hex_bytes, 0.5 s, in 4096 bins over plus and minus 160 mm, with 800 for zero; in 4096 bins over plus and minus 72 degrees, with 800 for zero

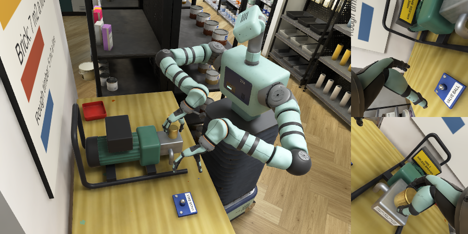R 52 789 864, 0 100 -1, -96 0 -27, 46, tips 13 10 104, 20 69 106, 5 69 105. L 105 780 639, -4 92 -38, 99 8 9, 81, tips 13 10 103, 20 -89 104, 6 -90 105. Base. Camera 963, 5 63 77, 100 -7 0

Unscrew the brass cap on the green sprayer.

7F18057F87F47F88FA8778028278018097EA80280382D8048037FE7FE800800800000800800800800800800800800800800800800
